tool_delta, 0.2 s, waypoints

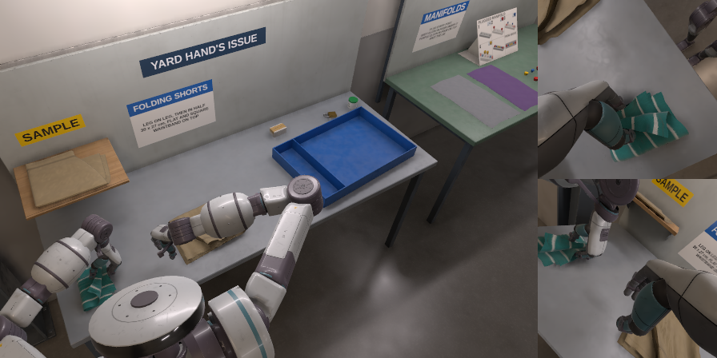R -375 1385 896, -1 100 1, -73 -1 68, 49, tips 21 23 153, 30 93 155, 6 93 155. L -650 1465 827, -59 71 -37, -61 -70 -37, 17, tips 21 -40 153, 30 -77 154, 6 -77 154. Base. Camera 2328, 2 73 68, 100 -2 0

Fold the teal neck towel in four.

R501500500500500501501t500500500i500500500m500500500 L500477472500500500516t500509500i500492500m500491500 B501500500
